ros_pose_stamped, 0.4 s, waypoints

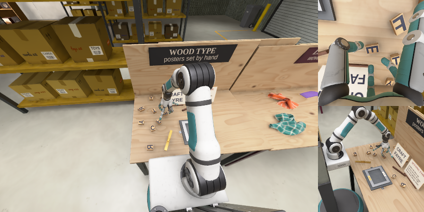R 591 49 83, -1 -1 -100, 78 63 -1, 61, tips 0 -41 146, 113 -37 129, 22 30 146, -22 30 146, -113 -37 129. Base. Camera 19 178 835, 64 -7 -77, -11 -99 0
pose: {position: {x: 0.5907, y: 0.0492, z: 0.0831}, orientation: {x: -0.430, y: -0.903, z: 0.004, w: 0.002}}
gripper: {position: 0.0614}
thumb: {thumb_x: 0.0000, thumb_y: -0.0414, thumb_z: 0.1460}
index: {index_x: 0.1127, index_y: -0.0367, index_z: 0.1293}
middle: {middle_x: 0.0221, middle_y: 0.0299, middle_z: 0.1461}
ring: {ring_x: -0.0222, ring_y: 0.0303, ring_z: 0.1461}
little: {little_x: -0.1127, little_y: -0.0367, little_z: 0.1293}
base: {forward: 0.0000, left: 0.0000, turn_left: 0.000}

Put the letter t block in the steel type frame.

pose: {position: {x: 0.6508, y: 0.1555, z: 0.0635}, orientation: {x: -0.551, y: -0.835, z: 0.001, w: 0.003}}
gripper: {position: 0.0626}
thumb: {thumb_x: 0.0000, thumb_y: -0.0395, thumb_z: 0.1466}
index: {index_x: 0.1127, index_y: -0.0361, index_z: 0.1291}
middle: {middle_x: 0.0234, middle_y: 0.0315, middle_z: 0.1466}
ring: {ring_x: -0.0236, ring_y: 0.0318, ring_z: 0.1466}
little: {little_x: -0.1133, little_y: -0.0374, little_z: 0.1287}
base: {forward: -0.0001, left: 0.0002, turn_left: 0.000}
